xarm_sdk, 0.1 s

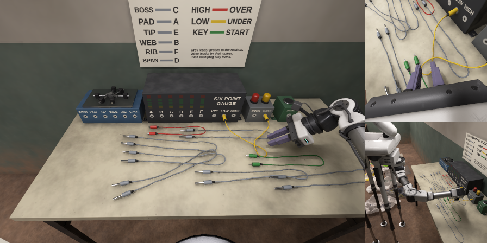R 756 -145 877, -6 65 -75, 100 9 0, 22. Base. Head 20 44. Camera 248 28 1373, 68 24 -69, 34 -94 0
arm.set_servo_cartesian([756.3, -144.7, 877.2, 179.8, -41.0, 95.2])
arm.set_gripper_position(174)
base.move(0.0, 0.0, 0.0)
head.move(19.6, 43.6)

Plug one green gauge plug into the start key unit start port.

arm.set_servo_cartesian([739.4, -141.3, 870.6, 180.0, -41.0, 104.4])
base.move(0.1, 0.0, 0.0)
